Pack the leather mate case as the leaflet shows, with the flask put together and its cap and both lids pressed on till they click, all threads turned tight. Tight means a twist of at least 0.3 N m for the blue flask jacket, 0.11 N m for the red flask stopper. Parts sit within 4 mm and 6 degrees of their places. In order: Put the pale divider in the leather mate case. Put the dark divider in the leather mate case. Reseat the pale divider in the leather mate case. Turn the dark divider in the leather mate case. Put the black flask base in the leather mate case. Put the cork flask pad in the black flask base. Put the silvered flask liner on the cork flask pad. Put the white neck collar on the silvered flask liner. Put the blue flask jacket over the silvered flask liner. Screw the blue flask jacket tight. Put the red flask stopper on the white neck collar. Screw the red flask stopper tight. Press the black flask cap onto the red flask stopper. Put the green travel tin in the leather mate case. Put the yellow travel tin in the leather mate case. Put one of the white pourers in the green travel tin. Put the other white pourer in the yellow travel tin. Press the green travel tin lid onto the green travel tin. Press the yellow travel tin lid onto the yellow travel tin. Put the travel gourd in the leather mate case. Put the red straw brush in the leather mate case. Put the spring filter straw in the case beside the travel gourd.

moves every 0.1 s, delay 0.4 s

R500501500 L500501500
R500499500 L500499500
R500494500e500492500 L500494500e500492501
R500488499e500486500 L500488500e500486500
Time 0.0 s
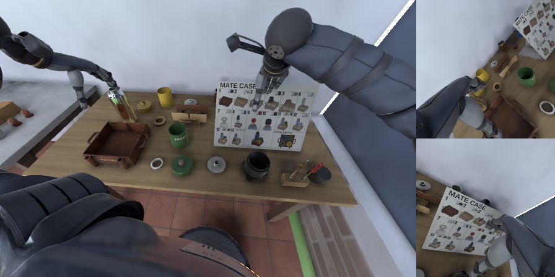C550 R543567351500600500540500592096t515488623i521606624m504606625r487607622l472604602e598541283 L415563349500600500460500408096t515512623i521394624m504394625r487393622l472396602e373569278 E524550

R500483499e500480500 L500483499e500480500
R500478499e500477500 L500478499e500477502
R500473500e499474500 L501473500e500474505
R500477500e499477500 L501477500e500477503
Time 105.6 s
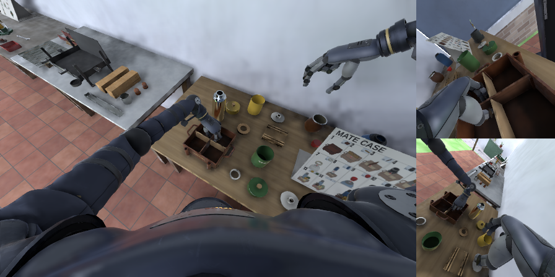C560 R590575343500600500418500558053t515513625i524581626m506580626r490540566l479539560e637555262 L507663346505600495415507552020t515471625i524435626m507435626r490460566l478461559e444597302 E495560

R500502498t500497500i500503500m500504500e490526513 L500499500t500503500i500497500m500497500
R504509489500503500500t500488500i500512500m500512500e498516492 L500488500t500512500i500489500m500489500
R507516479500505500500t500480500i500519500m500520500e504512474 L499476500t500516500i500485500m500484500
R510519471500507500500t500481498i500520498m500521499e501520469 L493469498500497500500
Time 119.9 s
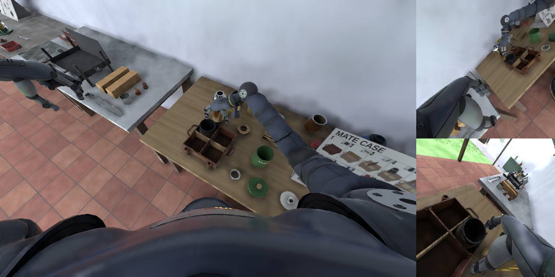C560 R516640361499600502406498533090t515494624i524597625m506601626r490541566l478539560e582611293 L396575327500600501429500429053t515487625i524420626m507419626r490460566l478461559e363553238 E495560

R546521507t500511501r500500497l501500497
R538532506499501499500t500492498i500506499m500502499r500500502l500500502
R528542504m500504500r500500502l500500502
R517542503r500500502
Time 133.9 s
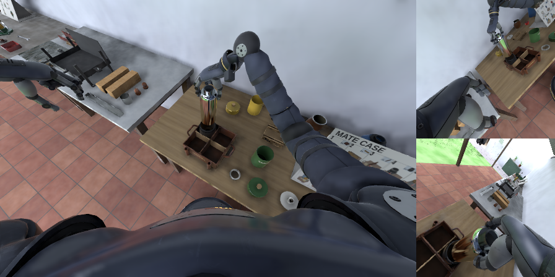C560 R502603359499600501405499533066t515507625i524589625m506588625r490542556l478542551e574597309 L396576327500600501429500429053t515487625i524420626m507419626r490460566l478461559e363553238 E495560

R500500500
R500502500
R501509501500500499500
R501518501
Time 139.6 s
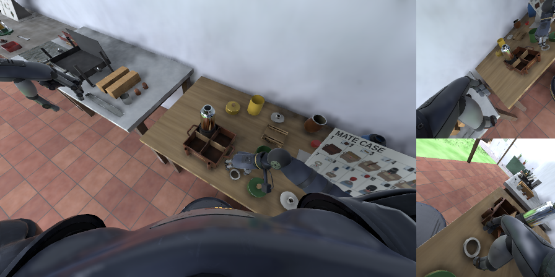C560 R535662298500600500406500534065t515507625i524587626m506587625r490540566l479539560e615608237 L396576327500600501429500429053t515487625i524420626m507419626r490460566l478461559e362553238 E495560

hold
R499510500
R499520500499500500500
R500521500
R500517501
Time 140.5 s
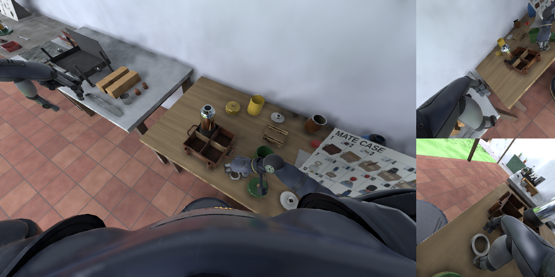C560 R535671298500600499406500534065t515507625i524587626m506587625r490540566l479539560e612611237 L396576327500600501429500429053t515487625i524420626m507419626r490460566l478461559e362553238 E495560

Rt500505500i500496500m500495500
Ri500496500m500495500
Rt500504500i500496500m500495500
Rt500504500i500495500m500495500
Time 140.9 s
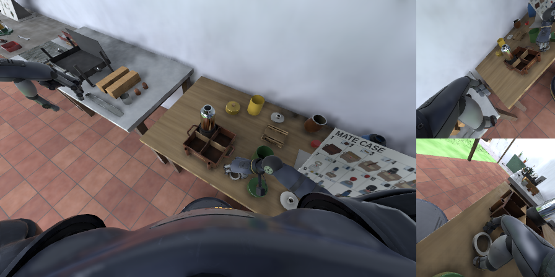C560 R535673298500600499406500534065t515507625i524587626m506587625r490540566l479539560e612611237 L396576327500600501429500429053t515487625i524420626m507419626r490460566l478461559e362553238 E495560

Rt500504500i500495500m500495500
Rt500504500i500495500m500495500
Rt500499500i500495500m500500499
Rt500501500i500499500m500499500
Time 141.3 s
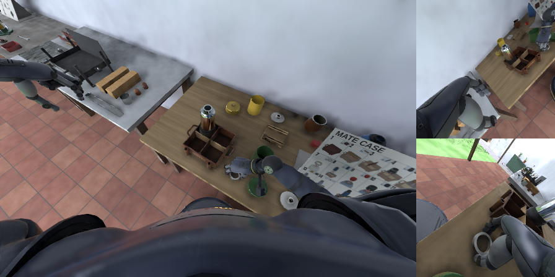C560 R535673298500600499406500534053t515513625i524581626m506580625r490540566l479539560e612611237 L396576327500600501429500429053t515487625i524420626m507419626r490460566l478461559e362553238 E495560

Rt500507499i500498499m500497499r500500499l500500499
Rt501512499i500497499m500494499r500500497l500500497
Rt501513498i499495499l501500497
Ri499494500m500493499r500500497
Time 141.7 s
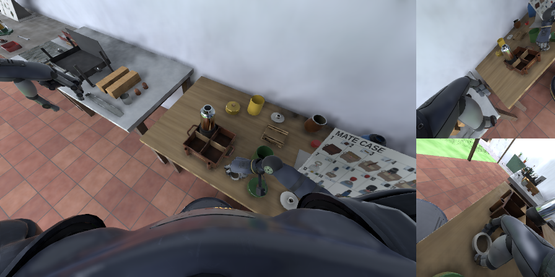C560 R535673298500600499406500534050t515512625i524576626m506578625r490540566l479539560e612611237 L396576327500600501429500429053t515487625i524420626m507419626r490460566l478461559e362553238 E495560

Rr500500497l501501498
Rr500500497l500500498
Rr500500497l500500498
Rr500500497l500500498
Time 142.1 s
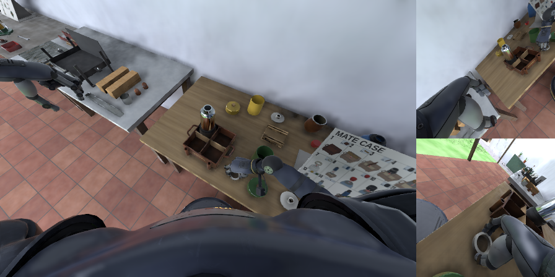C560 R535673298500600499406500534047t515515624i524577625m506577625r490540563l479539557e612611237 L396576327500600501429500429053t515487625i524420626m507419626r490460566l478461559e362553238 E495560

R500499500
R500487501t500512499r500501498l500501498e502499499
R499473502
R497460505500502500500
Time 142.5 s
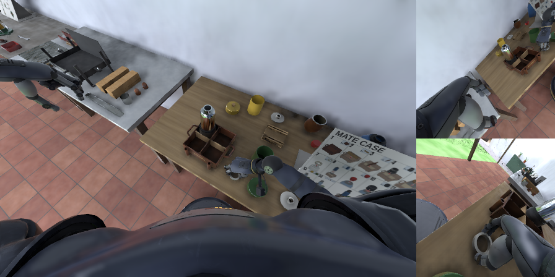C560 R535673298500600500406500534047t515515624i524576626m506577625r490540559l479540554e612611237 L396576327500600501429500429053t515487625i524420626m507419626r490460566l478461559e362553238 E495560

R494452511500504500500r499501499l500501499
R490451518500507500500
R487454523500510500500
R484457528499512500500r500501499
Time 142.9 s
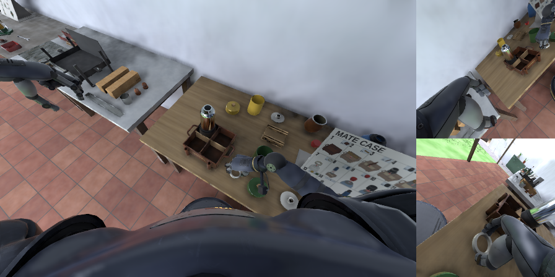C560 R535664299500600500406500535047t515514624i524576626m506577626r491541558l479541552e613610237 L396576327500600501429500429053t515487625i524420626m507419626r490460566l478461559e362553238 E495560

R482460532499513500500e469519541
R480464536500514500500e463518546
R478467538500515500500e461513549
R477469539500515500500e459506551
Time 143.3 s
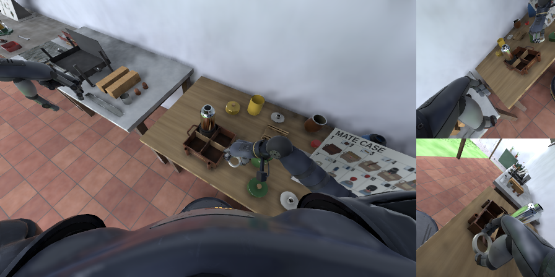C560 R529640309500600500412500548047t515514624i524576626m506577626r490541557l478542552e608614250 L396575327500600501429500429053t515487625i524420626m507419626r490460566l478461559e362553238 E495560

R477470540500516500500
R477471540500516500500
R478470540501516500500
R478470540501516500500
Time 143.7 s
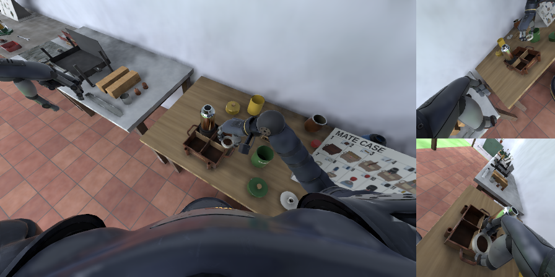C560 R520625326500600499425500566047t515514624i524576626m506577626r490542556l478542551e591620270 L396576327500600501429500429053t515487625i524420626m507419626r490460566l478461559e362553238 E495560

R477473540500516500500
R477484540500517500500e476475537
R478498537501516500500e491473531
R487514525501510500500e500487514
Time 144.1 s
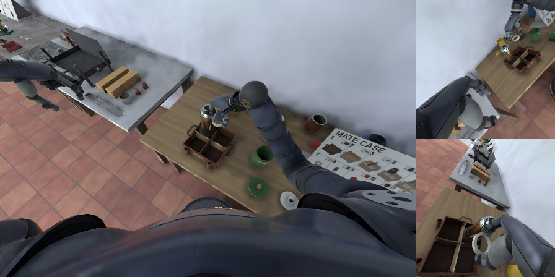C560 R510611343500600499444501583047t515514624i524576626m506577626r490542556l478542551e574615291 L396576327500600501429500429053t515487625i524420626m507419626r490460566l478461559e362553238 E495560

R496523510
R500518501
R501507499
hold
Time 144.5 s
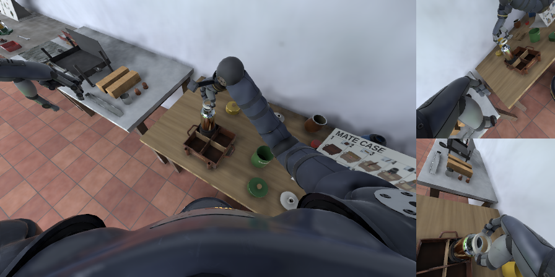C560 R501607358500600499462501593047t515514624i524576626m506577626r490542556l478542551e567607302 L396576327500600501429500429053t515487625i524420626m507419626r490460566l478461559e363553238 E495560

R500502500
Rt502512499m500493498r500501499l500500499
hold
R500501501496501498500
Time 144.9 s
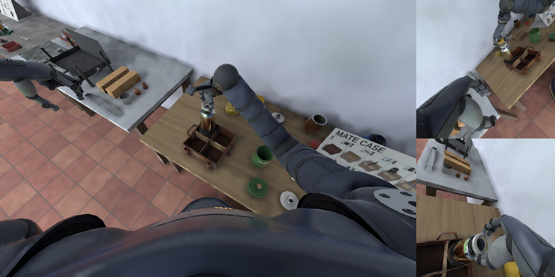C560 R501613359500600499463501593047t515514624i524576626m506577626r490542556l478542551e568608301 L396575327500600501429500429053t515487625i524420626m507419626r490460566l478461559e362553238 E495560

R498503504489500495500e493482518
R498504505488500495500e496478520
R499505503
R501504500
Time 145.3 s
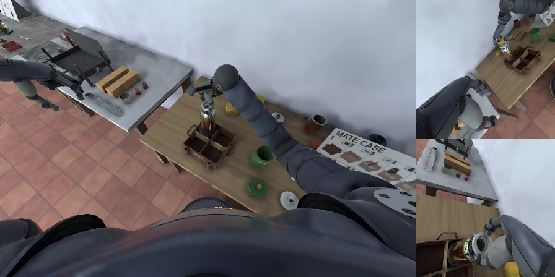C560 R501613359500600498463501593047t516514625i524576626m506576625r490543555l478542551e568608301 L396575327500600501429500429053t515487625i524420626m507419626r490460566l478461559e362553238 E495560

R502503497500500500500t500513499
R502501496502500501500
R501502496506500502500
R501503497509500503500
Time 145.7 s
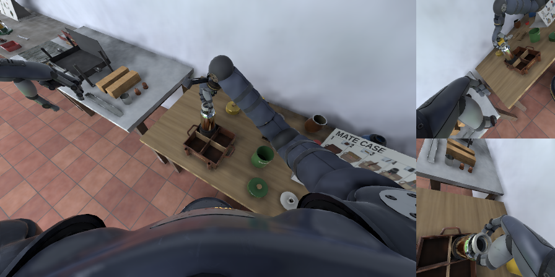C560 R501615360505599486464515592047t516514625i524576626m506576625r490543555l478542551e567603306 L396576326500600500429500429053t515487625i524420626m507419626r490460566l478461559e363553238 E495560

R502504496509500504500
R501504497507500503500
R501505500
R500504501
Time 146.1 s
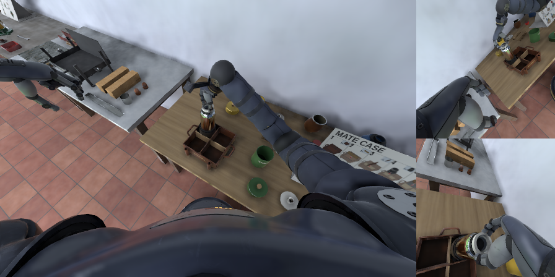C560 R501615359503600494464507593047t516514625i524576626m506576625r490543555l478542551e570605303 L396576327500600501429500429053t515487625i524420626m507419626r490460566l478461559e363553238 E495560

R499503501500500500500
hold
Rt499513498
hold
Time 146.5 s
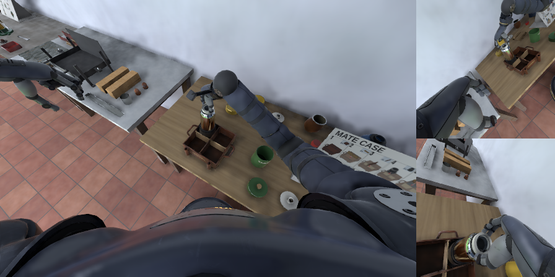C560 R501617359500600500464500593047t516514625i524576626m506576625r490543555l478542551e572607301 L396576327500600501429500429053t515487625i524420626m507419626r490460566l478461559e362553238 E495560

R500503500
R500507500
R500507500
R501504500
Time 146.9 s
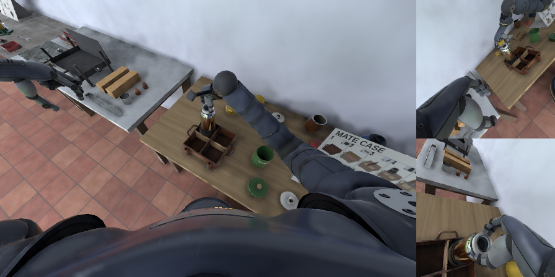C560 R501617359500600500464500593047t515514625i524576626m506577625r490543555l478542551e572607301 L396576327500600501429500429053t515487625i524420626m507419626r490460566l478461559e362553238 E495560

hold
hold
R500502500
Rt501506499i500497499m500497499
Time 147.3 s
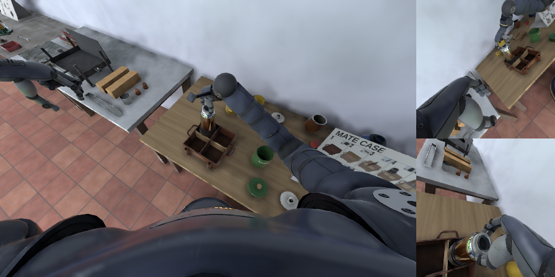C560 R501619359500600500464500593047t514514625i524576626m506577625r490543555l478542551e572608300 L396576327500600501429500429053t515487625i524420626m507419626r490460566l478461559e362553238 E495560

Rt500500501i500500501m500499500
Rt500499500i500502500m500501500
Rt500498500i500503500m500503500
Rt500497500i500504500m500504500
Rt500493500i500509500m500508500r500499502l500499501
Rt500495500m500507500r500498506l501498505
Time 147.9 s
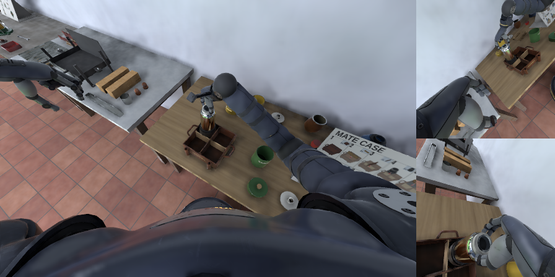C560 R501619359500600500464500593049t515513625i524577626m506577625r490543555l478542551e572608300 L396576327500600501429500429053t515487625i524420626m507419626r490460566l478461559e362553238 E495560

Rr500499504l501499504
Rr500499503l501498504
Rr500499505l500499504
hold
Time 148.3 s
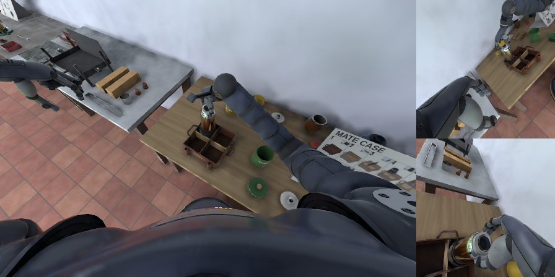C560 R501619359500600500464500593061t514508625i524584626m506584625r490542557l478541551e572608300 L396576327500600501429500429053t515487625i524420626m507419626r490460566l478461559e362553238 E495560

Rr500500504l500501503
Rl501500502
hold
hold
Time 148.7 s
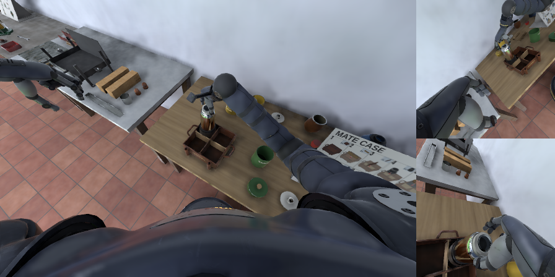C560 R501619359500600500464500593065t514506625i524587626m507587625r490540563l478539557e572608300 L396576327500600501429500429053t515487625i524420626m507419626r490460566l478461559e362553238 E495560

Rt501499500i500502499
Rt500489500i500514497m500508499r500500506l500500501
Rt500474495i498524493m499522495r498507526l500500515
Rt500465486i497532487m498531490r496543547l497520540
Rt500472485i498528485m498533485r497578534l492562538
Rt500483487r498579507l490583506
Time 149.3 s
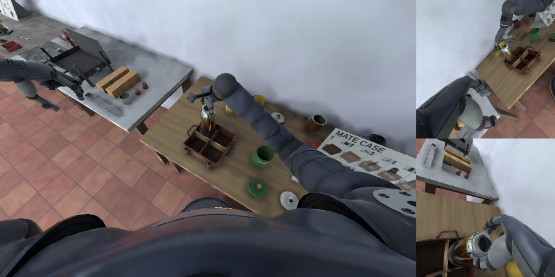C560 R501619359500600500464500593067t515505625i524589625m507587625r490540566l479539560e572608300 L396576327500600501429500429053t515487625i524420626m507419626r490460566l478461559e362553238 E495560

Ri500508494m499511493r499547490l491561482
Rt500497496r501518491l499523485
Rl501506494
R501494500t500508507i500491508m500491508r500492508l504493507
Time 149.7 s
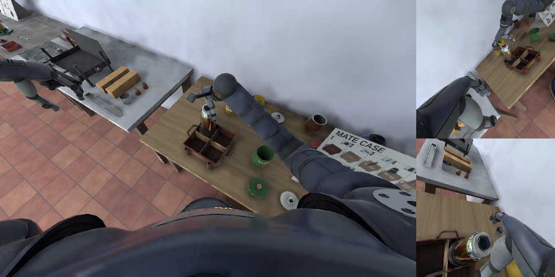C560 R501619359500600500464500593096t515466610i521627609m504627611r487613613l471598603e572608300 L396576327500600501429500429053t515487625i524420626m507419626r490460566l478461559e362553238 E495560

R501481500t500512510i500488510m500488510r500489510l503490510
R513477500500507500500t500511509i500487510m500487510r500488509l502495505
R534485500500517500500t500508505i500493505m500494504l500497502
R550494501500524500500t500505503i500495503m500495503r500495503
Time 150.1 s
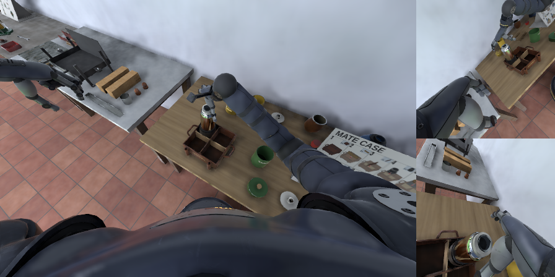C560 R501619359500600500464500593096t515464607i521629607m504630609r488630605l469622587e572608300 L396576327500600501429500429053t515487625i524420626m507419626r490460566l478461559e362553238 E495560

R556501501500527500500t500500501m500498501
R556505501500528500500t500496497i500495502m500497501
R555506502500528500500t500497498i500499500m500499500e522502488
R554506502499528500500t500503501e521500489
